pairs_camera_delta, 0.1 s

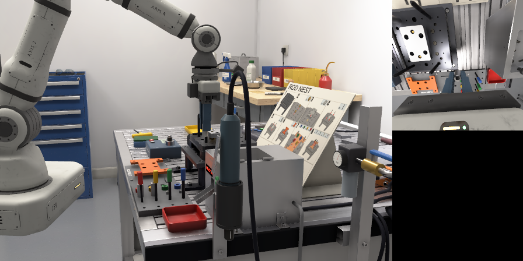R 24 -13 1067, 0 98 21, 25 20 -95, 15. Camera 1190, -1 -98 -21

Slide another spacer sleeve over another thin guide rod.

position x=+36 y=-30 z=+21 rotation rx=+0.2 ry=+0.0 rz=-0.1 grip=-15
